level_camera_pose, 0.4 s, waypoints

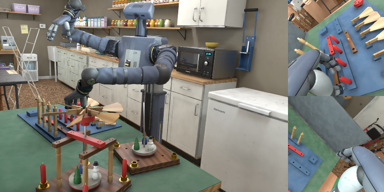R -461 54 1429, 0 100 0, -66 0 -75, 96, tips 15 -12 123, 21 106 124, 4 106 125, -13 107 122, -28 104 102. L -278 372 1067, 0 100 -1, 78 0 -63, 30, tips 15 -25 124, 24 -70 125, 6 -69 125, -10 -40 66, -21 -39 59. Base. Camera 466, 1 24 97, 100 -5 0
R385513607500600500434500425096t500500500i500500500m500500500r500500500l500500500 L431593517500600499578500437030t500500500i500500500m500500500r500500500l500500500 B500500500

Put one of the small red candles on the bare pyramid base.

R385514607 L431600517500600500578500437021t500495500i500505500m500505500r500500499
